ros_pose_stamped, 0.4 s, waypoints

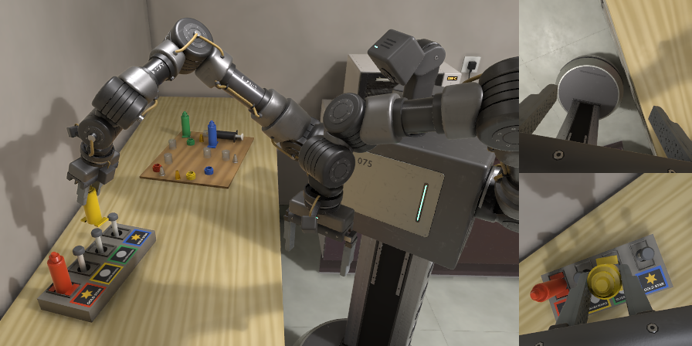R 515 -586 215, 8 -39 -92, -98 -21 1, 34. L 385 -45 214, 0 0 -100, 0 -100 0, 110. Base. Camera 949 213 742, -71 -50 -49, -58 81 1
right_pose: {position: {x: 0.5152, y: -0.5860, z: 0.2148}, orientation: {x: 0.762, y: -0.615, z: 0.157, w: 0.131}}
right_gripper: {position: 0.0339}
left_pose: {position: {x: 0.3846, y: -0.0446, z: 0.2139}, orientation: {x: -1.000, y: 0.000, z: 0.000, w: 0.000}}
left_gripper: {position: 0.1100}
base: {forward: 0.0000, left: 0.0000, turn_left: 0.000}

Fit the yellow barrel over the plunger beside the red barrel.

right_pose: {position: {x: 0.5765, y: -0.5748, z: 0.1888}, orientation: {x: 0.810, y: -0.549, z: 0.170, w: 0.118}}
right_gripper: {position: 0.0000}
left_pose: {position: {x: 0.3846, y: -0.0446, z: 0.2138}, orientation: {x: -1.000, y: 0.000, z: 0.000, w: 0.000}}
base: {forward: -0.0001, left: 0.0000, turn_left: 0.000}
